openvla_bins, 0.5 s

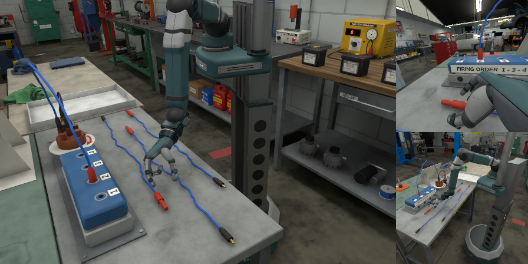R -106 146 913, 32 90 -29, -91 20 -36, 32, tips 16 14 125, 15 79 125, 7 43 74. Base. Camera 1414, -5 -89 -45

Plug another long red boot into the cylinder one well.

129 134 131 128 127 127 86 128 128 128 128 128 128 128 128 128 128 128 128
